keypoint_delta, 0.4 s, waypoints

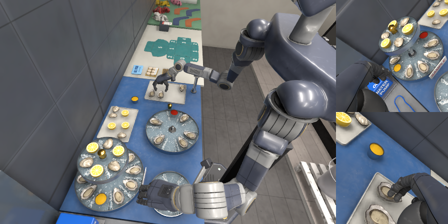R 3 833 999, 0 100 -1, -99 0 16, 56, tips 15 11 124, 24 82 125, 6 82 126, -10 41 66, -21 39 60. L 18 606 187, 0 100 0, 90 0 -43, 96, tips 15 12 123, 21 -106 124, 4 -106 125, -13 -107 122, -28 -104 102. Base. Camera 910, 5 73 68, 100 -6 0

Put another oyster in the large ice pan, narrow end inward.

R499501504501501501501501500t500500500i500500500m500500500r500500500l500500499 L500500499 B500500500
